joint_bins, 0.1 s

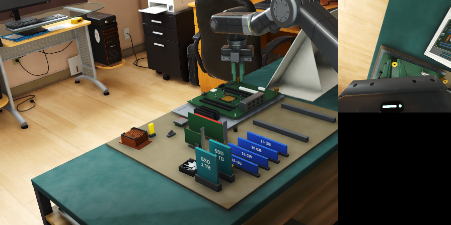R joints 13 72 26 0 81 50, 770 -235 48, 0 0 -100, -90 -44 0, 15. Torso joints 475. Base. Camera -230 970 670, 69 -58 -43, -68 -73 -10

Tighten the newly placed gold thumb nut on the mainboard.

128 128 128 128 128 169 0 128 128 128 128
